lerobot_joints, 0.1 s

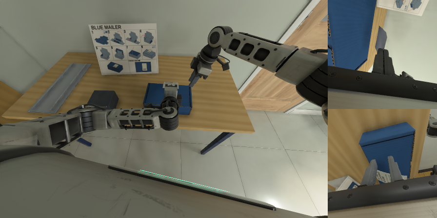R joints 82 16 -88 64 94 -76 -51, 541 -34 162, -3 26 -97, -99 -11 0, 26. L joints 37 22 -78 112 -31 -91 -7, 477 58 161, 94 12 -31, 30 4 95, 0. Torso joints 453. Base. Head 12 56. Camera 110 14 534, 55 12 -83, 21 -98 0
{"right_j1.pos": 81.6, "right_j2.pos": 16.2, "right_j3.pos": -88.0, "right_j4.pos": 63.8, "right_j5.pos": 94.3, "right_j6.pos": -76.3, "right_j7.pos": -50.5, "right_grip.pos": 24, "left_j1.pos": 37.4, "left_j2.pos": 22.1, "left_j3.pos": -78.1, "left_j4.pos": 112.2, "left_j5.pos": -30.8, "left_j6.pos": -91.0, "left_j7.pos": -7.2, "left_grip.pos": 0, "t1.pos": 453.3, "forward.pos": 0.0, "left.pos": 0.0, "turn_left.pos": 0.0, "pan.pos": 11.9, "tilt.pos": 56.1}

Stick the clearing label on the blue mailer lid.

{"right_j1.pos": 81.5, "right_j2.pos": 16.2, "right_j3.pos": -88.0, "right_j4.pos": 63.8, "right_j5.pos": 94.3, "right_j6.pos": -76.3, "right_j7.pos": -50.6, "right_grip.pos": 24, "left_j1.pos": 37.2, "left_j2.pos": 20.3, "left_j3.pos": -78.6, "left_j4.pos": 110.1, "left_j5.pos": -31.3, "left_j6.pos": -90.5, "left_j7.pos": -6.6, "left_grip.pos": 0, "t1.pos": 453.9, "forward.pos": 0.1, "left.pos": 0.0, "turn_left.pos": 0.0, "pan.pos": 11.9, "tilt.pos": 56.1}
